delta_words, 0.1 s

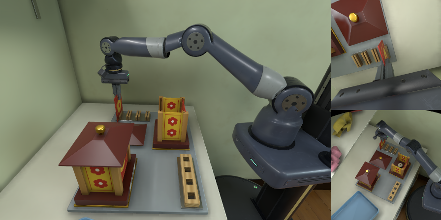R -209 346 704, 0 100 0, -100 0 0, 2. Base. Camera 477, 2 50 86, 100 -4 0

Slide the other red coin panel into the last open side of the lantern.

R left 1 up 6 tipaway 0 close 2 B500500500
